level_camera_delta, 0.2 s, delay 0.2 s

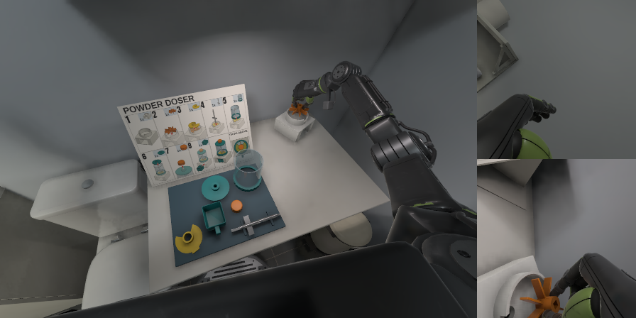R 264 454 626, 16 92 36, -92 0 39, 9, tips 15 28 124, 16 58 126, 6 45 63, -10 43 56, -22 42 51. L -591 72 129, 40 -17 90, 88 33 -33, 96, tips 15 12 123, 21 -106 124, 4 -106 125, -13 -107 122, -28 -104 102. Base. Head -10 53. Camera 1421, 0 80 60, 100 0 0

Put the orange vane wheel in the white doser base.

R499510497497497502491t502520494i503479491m500500500r500500500l501499501 L500500500 B500500500
